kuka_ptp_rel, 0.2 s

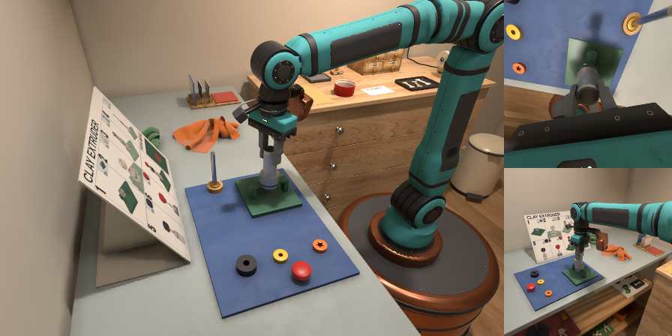R joints 0 -2 101 0 80 156, 640 5 142, 0 0 -100, 42 -91 0, 34. Camera 909 615 578, -28 -77 -58, -94 34 1

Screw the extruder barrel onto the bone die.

PTP_REL {A1 -0.08, A2 -0.04, A3 0.15, A4 0.00, A5 -0.09, A6 -1.35}
GRIP(46.7)
